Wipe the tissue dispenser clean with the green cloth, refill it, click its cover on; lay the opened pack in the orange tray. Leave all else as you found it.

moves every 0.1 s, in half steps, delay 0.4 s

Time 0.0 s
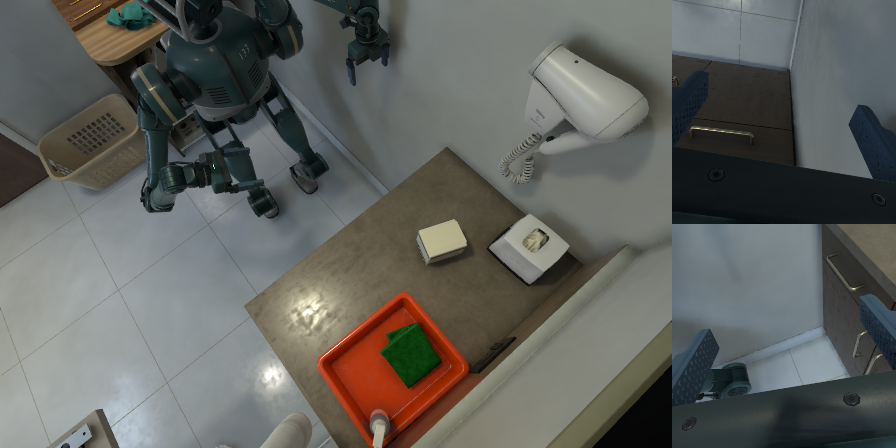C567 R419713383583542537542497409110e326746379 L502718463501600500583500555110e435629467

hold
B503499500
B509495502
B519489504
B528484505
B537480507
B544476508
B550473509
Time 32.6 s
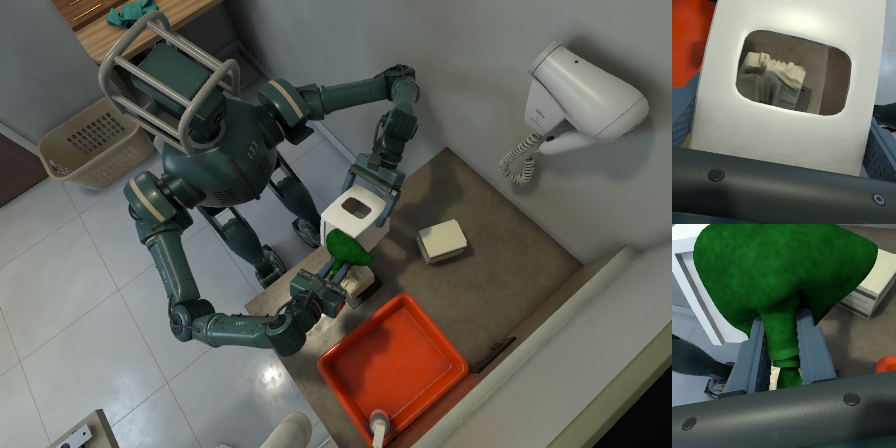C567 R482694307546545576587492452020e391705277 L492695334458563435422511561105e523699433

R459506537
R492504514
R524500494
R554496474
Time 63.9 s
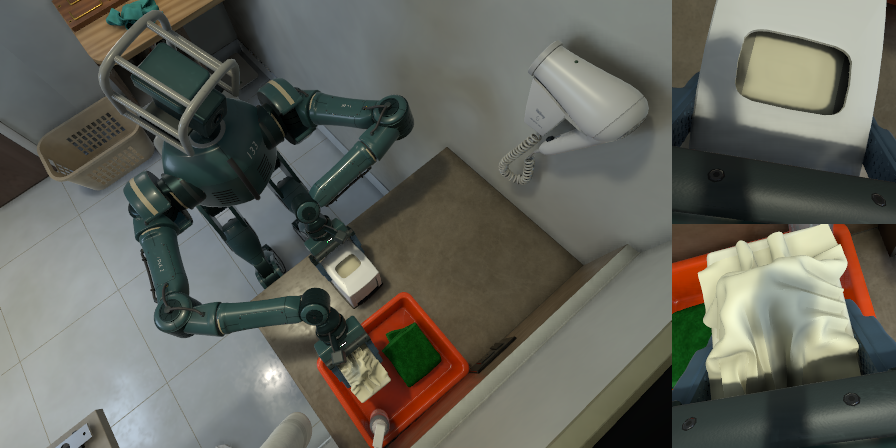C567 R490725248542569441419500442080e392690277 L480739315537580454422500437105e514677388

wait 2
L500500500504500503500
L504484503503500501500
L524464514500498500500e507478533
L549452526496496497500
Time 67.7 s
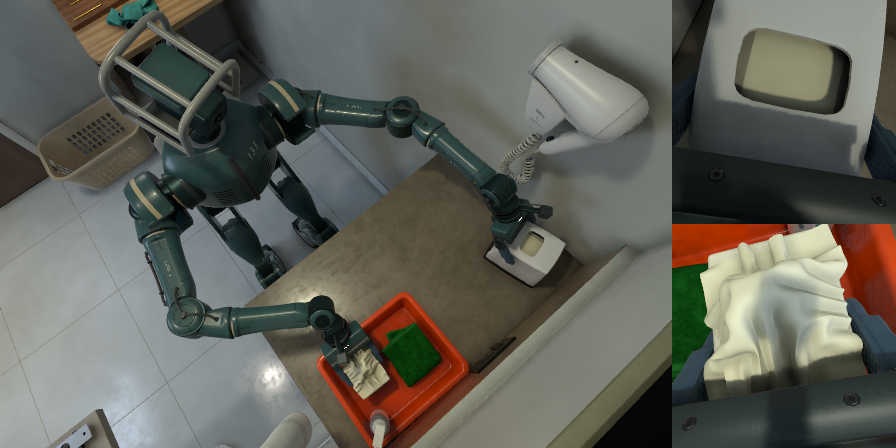C567 R490746248542570442419500442090e392701277 L599739325546580463437500422110e521693400

R488480516 L484482513
R480462530 L469466526e509470557
R470446542 L451452536e508462576
R460438556 L432448538e503464583
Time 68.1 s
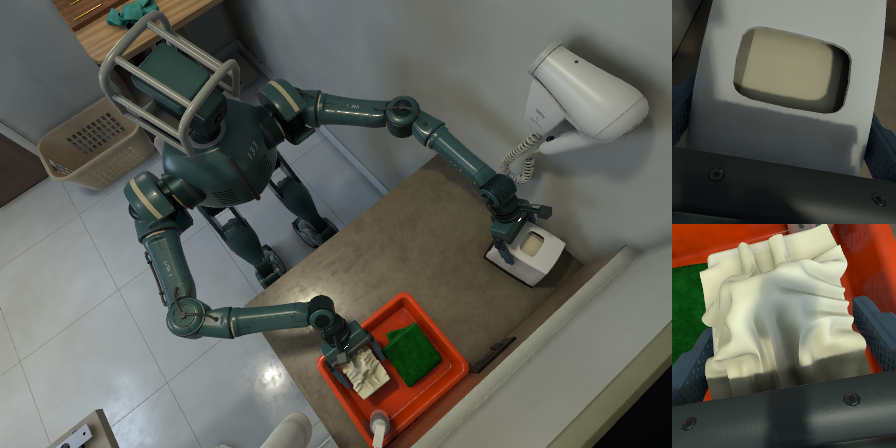C567 R490746248542570441419500442100e392700277 L598739325546580463437500422110e521693400

R454434565 L415450536
R454436565 L406452529
R460444559 L409456525
R472464541 L431468520
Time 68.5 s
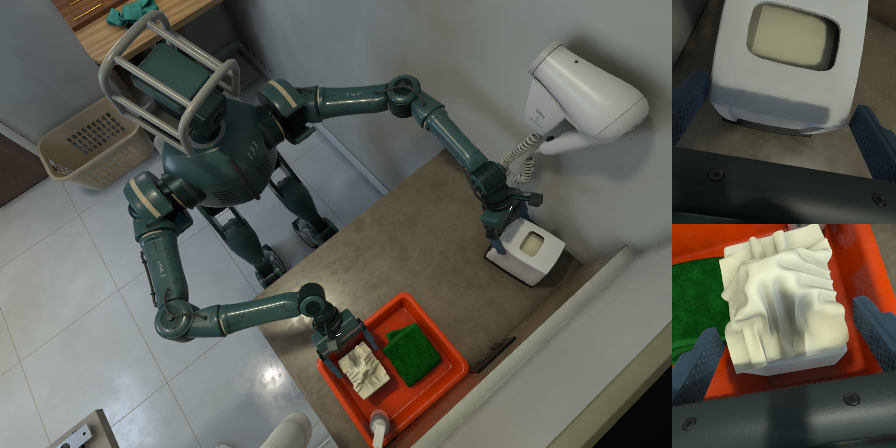C567 R485737255542569441419500442100e388696275 L590731331547580463437500422110e523687412

R485482522e494480501 L457482513
Re498488501 L480492504
hold
hold
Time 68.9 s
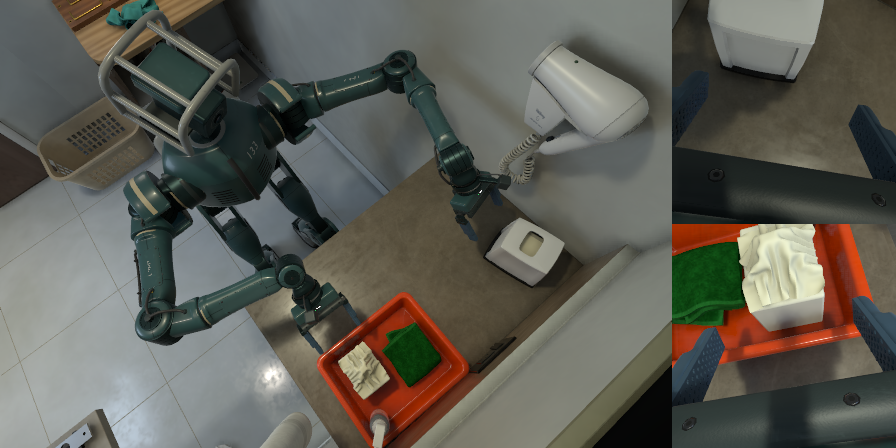C567 R476724269542569441419500442100e382689273 L571721337547580462437500422110e522683428

R500500500
hold
hold
hold
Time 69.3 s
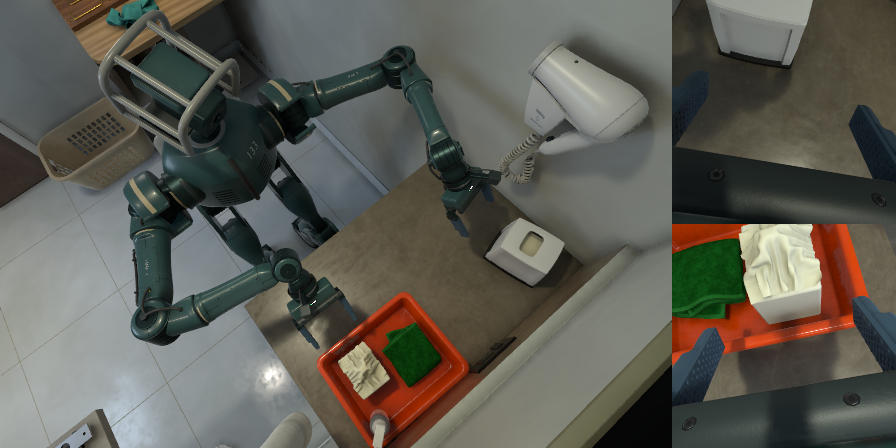C567 R474723270542569441419500442100e381687273 L567719338546580462437500422110e521682431

hold
hold
hold
hold
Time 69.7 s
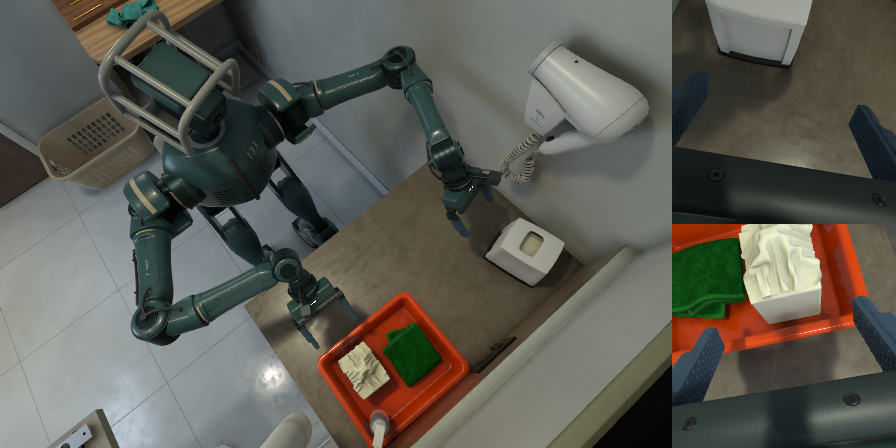C567 R474723270542569441419500442100e381687273 L567719338546580462437500423110e521682431

hold
hold
hold
hold
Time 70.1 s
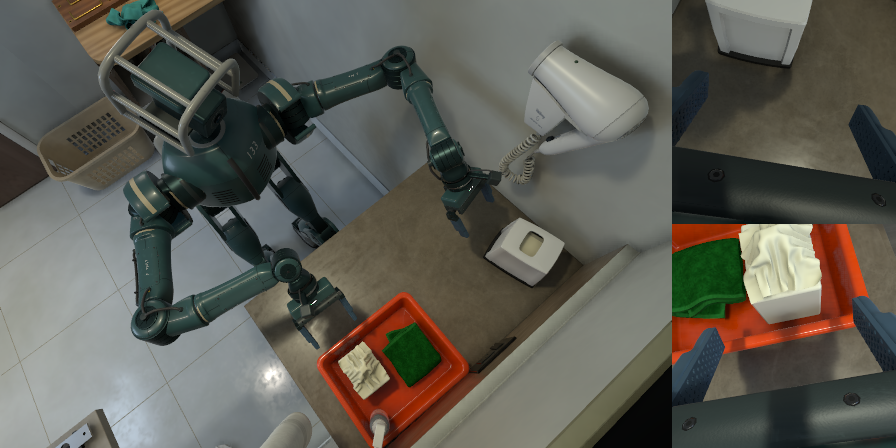C567 R474723270542569441419500442100e381687273 L567719338546580462437500423110e521682431

done
